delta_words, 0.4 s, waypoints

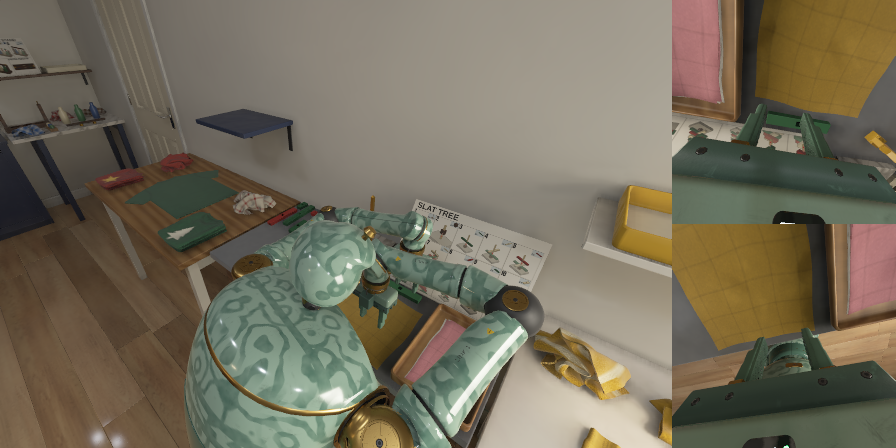R 90 671 559, -1 100 0, 75 0 -66, 48. L 209 674 688, 0 100 0, -74 0 67, 48. Base. Camera 789, -1 55 84, 100 1 0

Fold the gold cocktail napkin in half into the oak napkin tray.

R down 1 L right 1 down 1 tipaway 0 B487558500
